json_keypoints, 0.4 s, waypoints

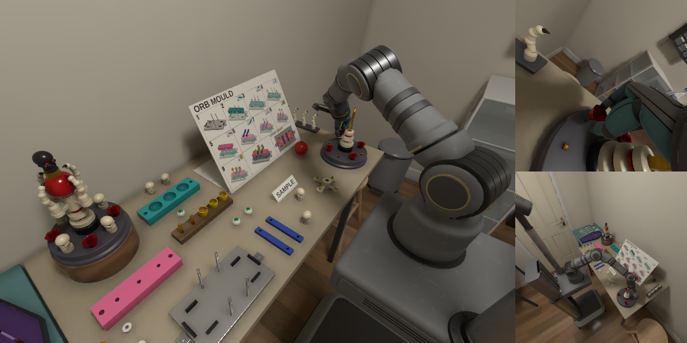R 438 -399 859, -1 0 -100, -15 -99 1, 7, tips 13 25 104, 13 52 105, 5 37 53. Base. Camera 112 489 1400, 50 -59 -64, -76 -65 0
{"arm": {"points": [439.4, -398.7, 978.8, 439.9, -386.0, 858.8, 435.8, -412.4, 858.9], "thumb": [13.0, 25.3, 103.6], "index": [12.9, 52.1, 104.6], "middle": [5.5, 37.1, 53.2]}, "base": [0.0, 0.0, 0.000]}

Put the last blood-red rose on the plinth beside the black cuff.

{"arm": {"points": [438.8, -398.2, 963.2, 438.2, -388.9, 843.1, 435.2, -408.7, 843.2], "thumb": [13.7, 34.2, 101.2], "index": [14.2, 43.8, 102.3], "middle": [5.4, 37.1, 53.9]}, "base": [0.1, 0.0, 0.000]}
